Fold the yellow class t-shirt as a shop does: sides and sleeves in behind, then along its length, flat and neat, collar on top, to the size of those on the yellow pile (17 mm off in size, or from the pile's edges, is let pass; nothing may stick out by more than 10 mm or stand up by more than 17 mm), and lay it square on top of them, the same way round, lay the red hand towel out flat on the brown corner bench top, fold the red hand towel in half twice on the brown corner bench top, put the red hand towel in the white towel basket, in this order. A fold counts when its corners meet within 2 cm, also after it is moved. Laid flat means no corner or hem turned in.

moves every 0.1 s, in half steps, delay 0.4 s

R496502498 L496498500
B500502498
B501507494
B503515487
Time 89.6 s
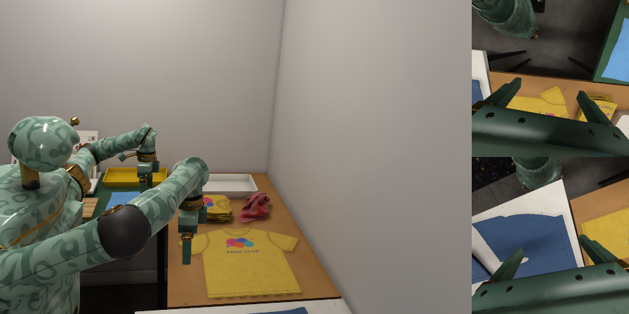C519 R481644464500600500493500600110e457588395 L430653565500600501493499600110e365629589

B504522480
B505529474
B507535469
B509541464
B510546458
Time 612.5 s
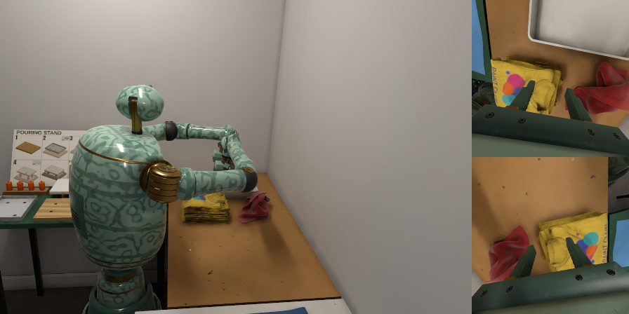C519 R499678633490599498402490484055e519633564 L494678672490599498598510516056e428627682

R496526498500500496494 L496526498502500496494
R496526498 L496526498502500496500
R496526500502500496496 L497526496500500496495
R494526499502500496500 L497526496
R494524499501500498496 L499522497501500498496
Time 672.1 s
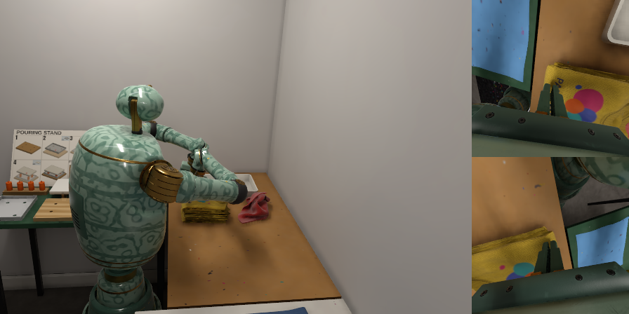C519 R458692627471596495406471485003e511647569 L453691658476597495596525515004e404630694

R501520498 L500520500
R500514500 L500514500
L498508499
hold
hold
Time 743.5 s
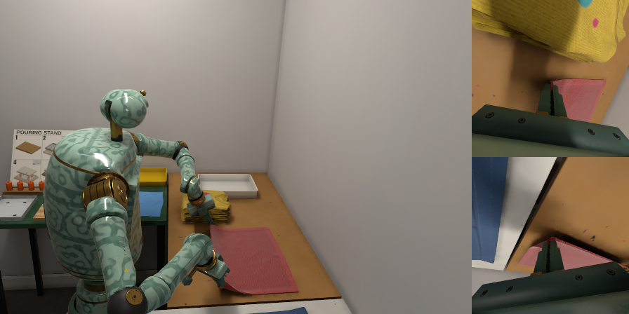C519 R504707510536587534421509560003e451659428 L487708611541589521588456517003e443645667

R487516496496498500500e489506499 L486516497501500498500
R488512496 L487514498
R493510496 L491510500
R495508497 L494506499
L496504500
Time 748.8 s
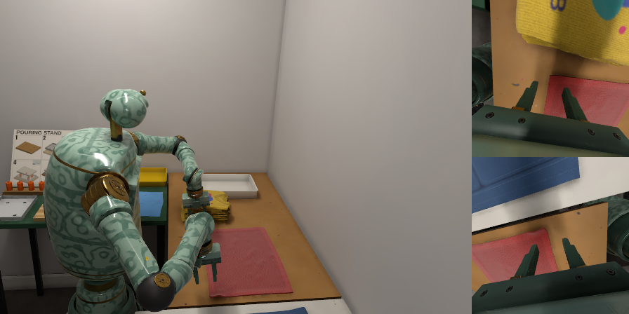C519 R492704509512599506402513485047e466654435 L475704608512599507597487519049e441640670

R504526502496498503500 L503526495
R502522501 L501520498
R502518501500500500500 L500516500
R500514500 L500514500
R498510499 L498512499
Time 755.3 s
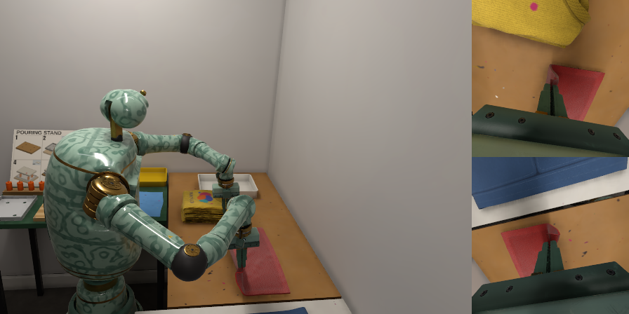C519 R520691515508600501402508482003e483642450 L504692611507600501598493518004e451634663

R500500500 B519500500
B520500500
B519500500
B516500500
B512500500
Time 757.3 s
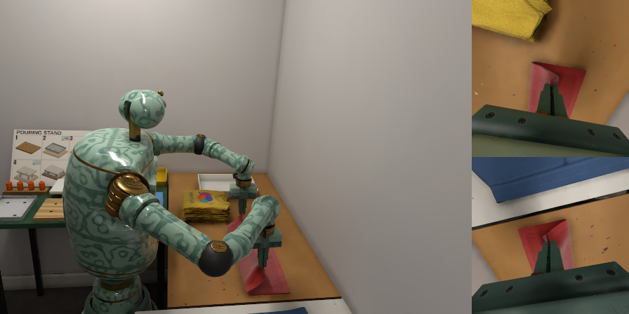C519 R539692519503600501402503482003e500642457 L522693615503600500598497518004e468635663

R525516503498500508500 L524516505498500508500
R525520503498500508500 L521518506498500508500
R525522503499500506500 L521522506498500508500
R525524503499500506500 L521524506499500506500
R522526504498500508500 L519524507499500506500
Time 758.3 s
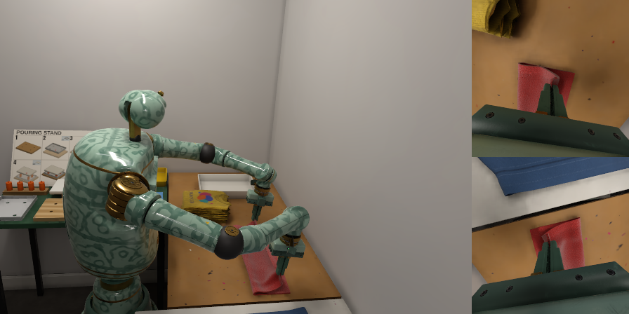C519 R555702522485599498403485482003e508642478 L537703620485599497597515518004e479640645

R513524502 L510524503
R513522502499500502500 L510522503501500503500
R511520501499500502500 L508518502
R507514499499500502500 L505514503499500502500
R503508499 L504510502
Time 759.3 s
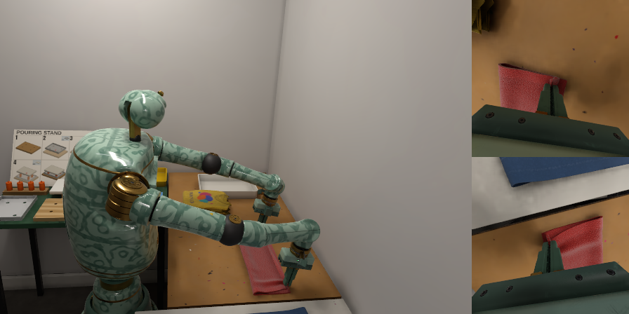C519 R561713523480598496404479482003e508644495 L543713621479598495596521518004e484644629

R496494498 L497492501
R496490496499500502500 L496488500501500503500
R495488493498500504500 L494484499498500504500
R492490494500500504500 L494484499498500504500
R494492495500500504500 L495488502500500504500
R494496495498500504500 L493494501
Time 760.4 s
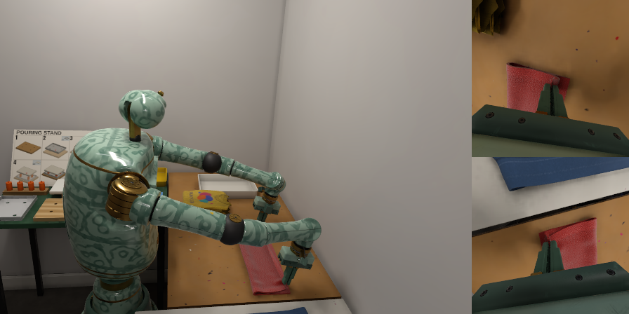C519 R560711522476597496405476482003e509643494 L541710620476597495595524518004e484643630

hold
hold
L499498502
hold
hold
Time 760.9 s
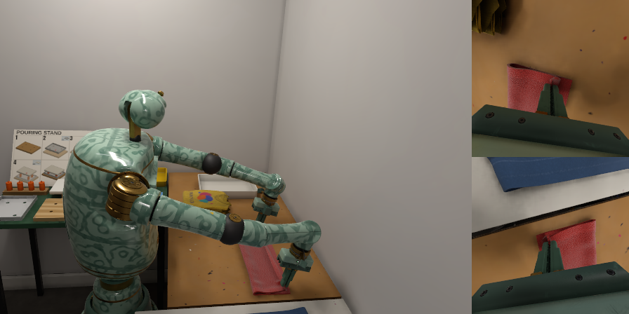C519 R558713522473596495405473482003e508644496 L540711620473596495594528518004e484644628

R496492498 L496492503501500498500
R490482497499500497500 L493482501502500496500
R484470496500500496500 L487472500503500495500
R480464495501500494500 L482466500501500494500
R478460496501500494500 L480462499502500492500
R474460494501500494500 L479462498502500492500
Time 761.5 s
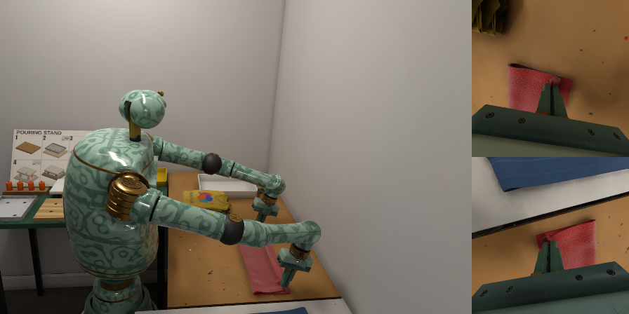C519 R558713522473596495405473482003e508644495 L540711620473596495595527518004e484644630

R472462493501500494500 L476464499502500492500
R472464493501500494500 L474468498501500494500
R471466495502500492500 L472468497501500494500
R470466494502500492500 L470468497504500493500
R466468492502500492500 L468468497504500491500e481476538
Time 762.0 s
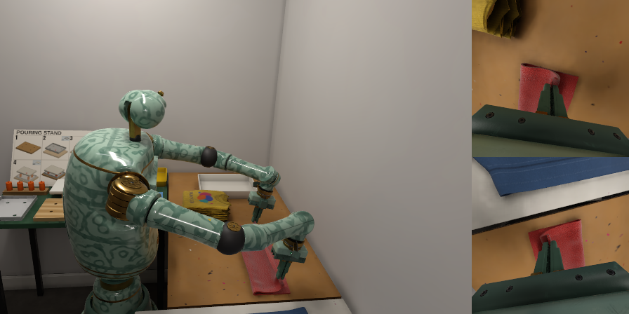C519 R553704521479598496404479482003e508642479 L535703619480598496596521518004e479641644

R466470492502500492500 L468470497502500492500
R468474493501500494500 L470474497501500494500
R468478493499500493500 L470480497501500494500
R466482492499500493500 L468484497502500492500
R463484493502500492500 L466486497502500492500
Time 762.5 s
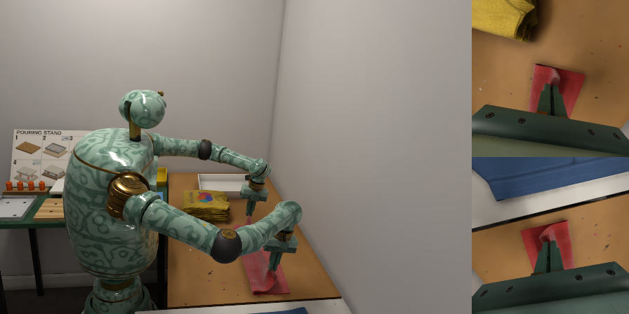C519 R545694519488599498403488481003e504640464 L527694617488599498597512519004e472636657

R462486492502500492500 L463488497504500493500
R462488490501500494500 L464488496504500493500
R464490491501502494500 L466490497503500495500
R468492493501502494500 L470492498503500495500
R474494494500500496500 L477494497
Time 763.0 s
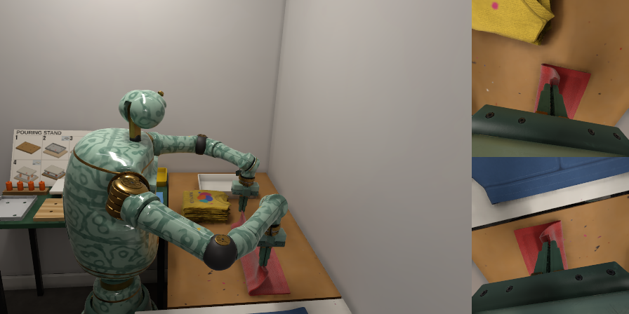C519 R537690518494600499402494481003e502639458 L519690616494600498598506519004e468634663

R482496496 L485496499501500498500
R495500497 L495500502
R504504500499500502500 L503504504499500502500
R511508501 L512508504
R517510502498500504500 L516510504500500504500
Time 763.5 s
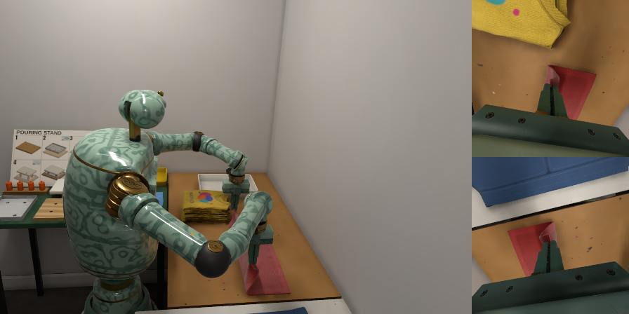C519 R528687517500600500402500482003e498640451 L511688614499600500598501519004e464632667

R520512501498500504500 L516512504500500504500
R520510501498500504500 L516512504500500504500
R514508503 L513508504
R509504500499500502500 L509504504501502503500
R505502498 L504502502
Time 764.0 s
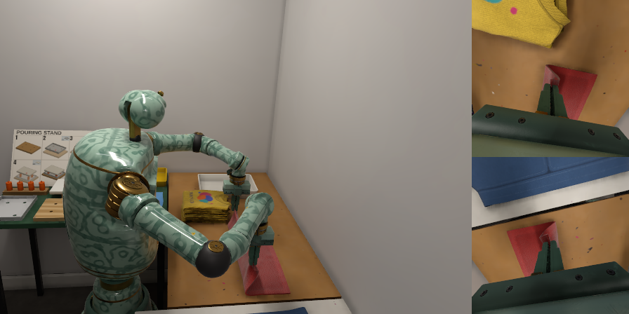C519 R530689517497600500402497481003e499640454 L513690615497600499598503519004e465634666

hold
hold
R498498499
hold
hold
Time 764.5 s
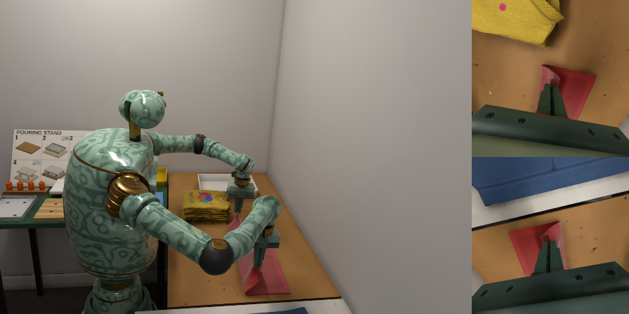C519 R533691517494600499402494481003e500640455 L516692615495600499598506518004e466635664

hold
R504504500499500502500 L505502503501500503500
R511508501498500504500 L511506505500500504500
R521514502499500506500 L520512505499500506500
R526518502497500510500 L524516505497500510500
R527520504497500510500 L526518506498500513500
R527518504497500510500 L526518506499500511500
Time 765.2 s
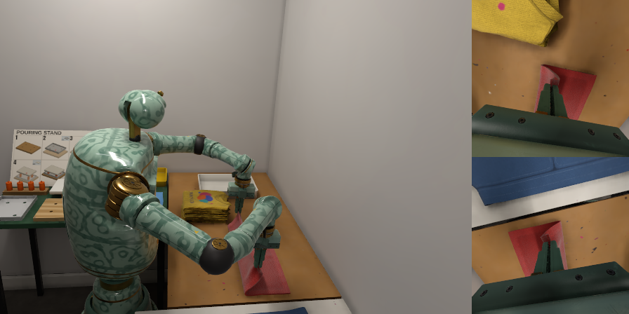C519 R534692518493600499402493481003e500641456 L517693615493600499598507518004e467635664

R525518503497500510500 L524518505500500509500
R523518503497502510500 L521518506500500509500
R521520502497500510500 L521520506499500511500
R521520502498500508500 L523520507499500511500
R521518502498500508500 L522518504498500508500
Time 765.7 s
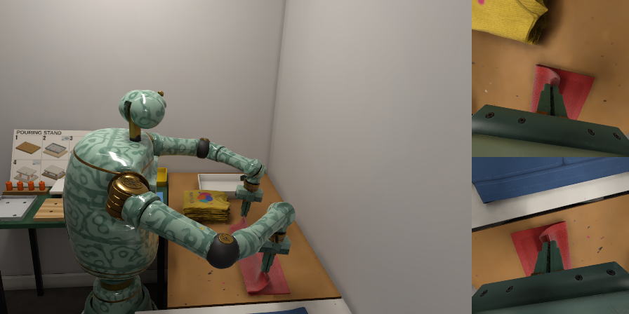C519 R541697519484599497403484481003e504641463 L523697617484599497597516518004e472637658

R519516503498500508500 L518516504499500506500
R513512502497500505500 L512512504499500506500
R509506500498500504500 L507508504
hold
hold
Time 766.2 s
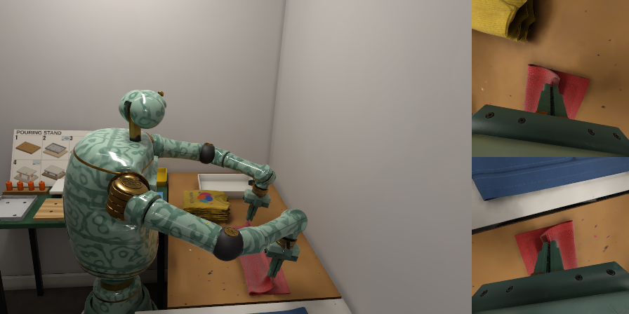C519 R547703520475597496405475482003e507642473 L530702618476597495595525518004e477640649

R498500499 L499500502502500501500
hold
hold
R501500498 L503500504
R505504498 L505502503
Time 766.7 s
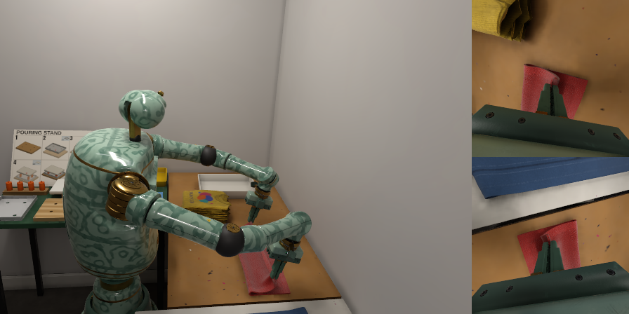C519 R548704520473596495406473482003e508642477 L531704619473596494594528518004e479641645

R510508498 L510506503
R513512500 L513510504
R515516501499500502500 L515514505499500502500
R517518502 L516516504
R519520503 L518518504
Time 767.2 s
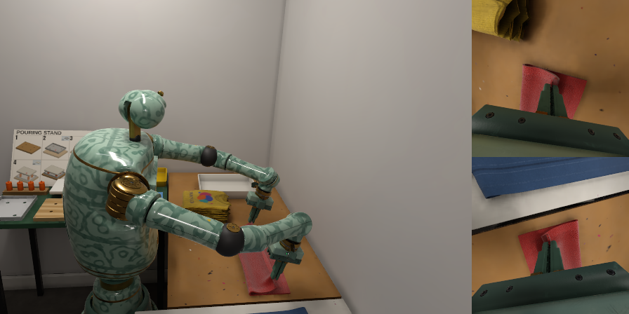C519 R550705520473596495406472482003e508642479 L533705619473596495594528518004e480641643

R520518501 L518516504502502501500
R517516502 L516514504
R515514501497500501500 L513514504502500501500
R512510499 L509510504
R507506499 L505506503500500500500
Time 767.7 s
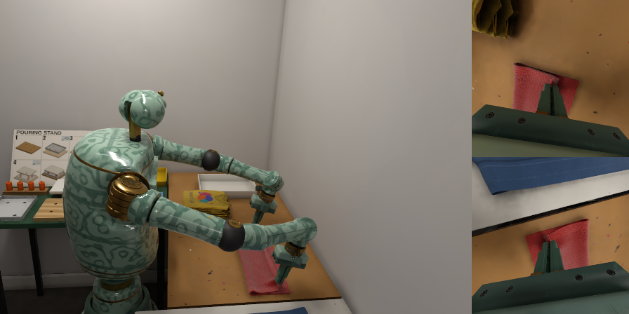C519 R554710521472596495406471482003e508643486 L537709620472596494594529518004e482643636

hold
hold
hold
R501498498500500500500
hold
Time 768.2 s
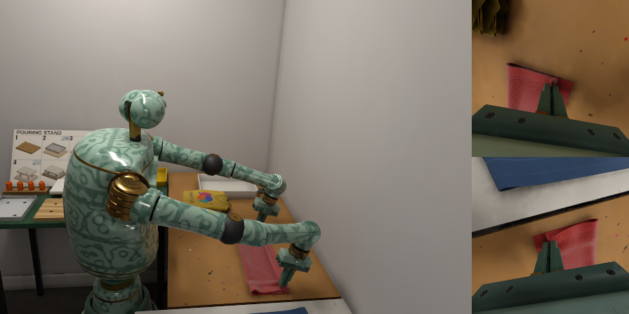C519 R557713522471596495406471482003e508643496 L540711621471596494594530518004e485643624

hold
R498498499
R498498499500500500510 L498500504502500501504
R501500498498500499505 L501500503501500498500
R504498500499500497504 L504498500502500496512
R507496504500500496500 L508496502501500494500
R510496503501500494512 L511494501502500492512
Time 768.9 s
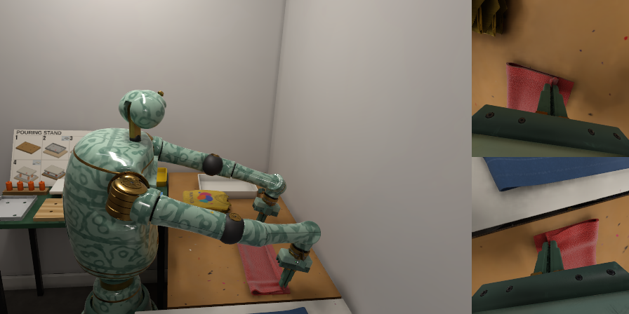C519 R557713522471596495406471482003e508643496 L540711620471596494594529518004e485643624

R512496504502500492500 L511494501503500490500
R513494502503500490507 L512496504501500489507
R508494502503500490500 L510496503501500489500
R506494501502500492500 L508492502503500490500
R504490500502500492500 L504488500502500492500
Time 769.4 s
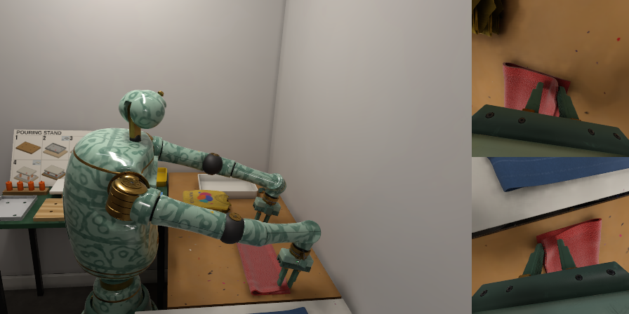C519 R559713522474596495405474483029e508643496 L542711621475597495595526518030e485643626

R503486499502500492504 L503484499500500491503
R500480500502500492500 L502480501500500491500
R500474500502500492500 L502474501502500492500
R500472500501500494500 L502472501502500492500
R498472499501500494500 L500472500501500494500
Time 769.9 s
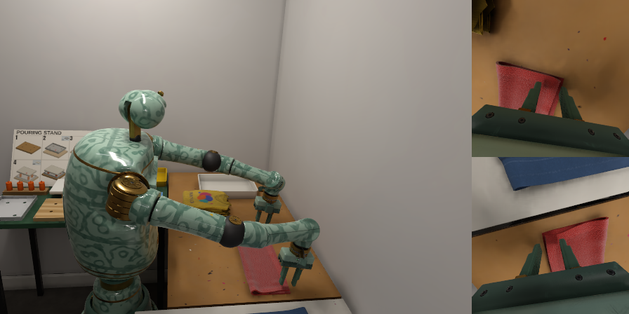C519 R561711522482598497403482482036e509643490 L544709622484599497597517518037e483642633

R494472499502498492500 L496472500501500494500
R491470500502498492500e495500466 L491470500501500494500
R486468497502496492500 L487470500502500492500
R482466496502494492500 L485470499502500492500
R480466495502494492500 L483470498501500494500e488478530
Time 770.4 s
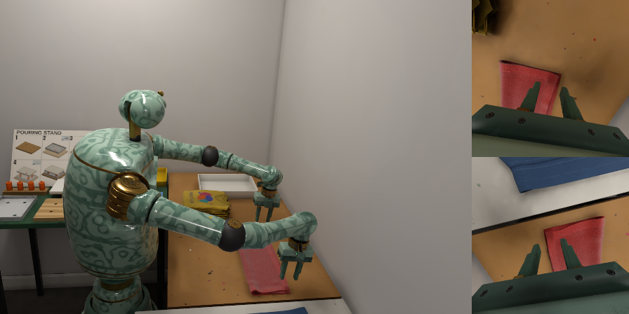C519 R562704522490599498402490482040e508641480 L545702622492600498598509518040e480639643

R481472497503494495500 L483472498500500496500
R486480497502494496500 L487480500500500496500
R489486499 L489488499
R494492499501498498500
L498496499
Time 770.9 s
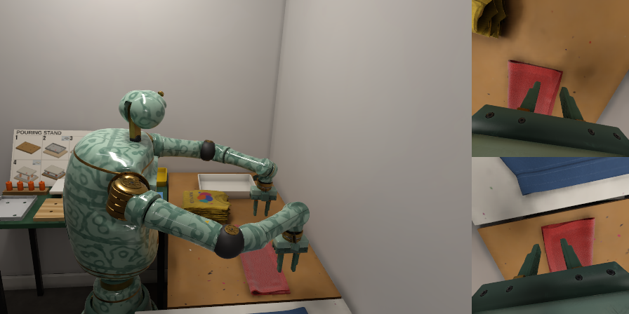C519 R558696521498600499403498477040e507639471 L541695621498600500598502518040e476634652

R498498499500500500500
hold
hold
R498500499500498500500
R498500499500496500500 L498496499500502500500
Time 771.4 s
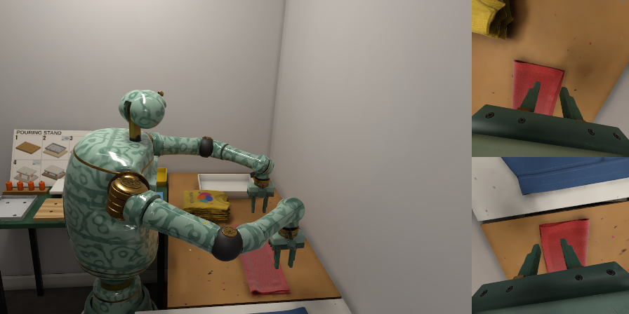C519 R556693521500600500403500475040e506639468 L539693621500600500598500518040e475634653

R498502499500492500500 L497494501501504498500
R498502499500488500500 L499492502501504498500
R496504498502484501500 L499492502500506500500
R496504498503482499503 L497490501500508500503
R497506496503480499500 L497486501501508498500
